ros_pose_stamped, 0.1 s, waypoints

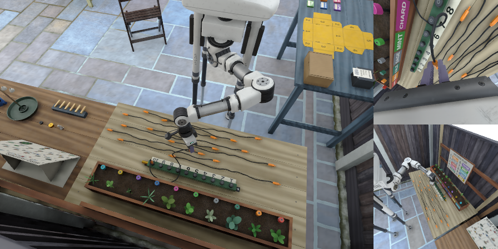R 731 -12 168, 18 24 -95, -70 -65 -30, 12. Base. Camera 1146 114 1151, -48 -16 -86, -29 96 -2
pose: {position: {x: 0.7306, y: -0.0120, z: 0.1680}, orientation: {x: -0.906, y: 0.393, z: -0.036, w: 0.149}}
gripper: {position: 0.0125}
base: {forward: 0.0000, left: 0.0000, turn_left: 0.000}

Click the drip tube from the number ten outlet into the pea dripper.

pose: {position: {x: 0.7404, y: -0.1135, z: 0.1880}, orientation: {x: -0.938, y: 0.297, z: -0.142, w: 0.109}}
gripper: {position: 0.0000}
base: {forward: 0.0005, left: 0.0002, turn_left: -0.001}
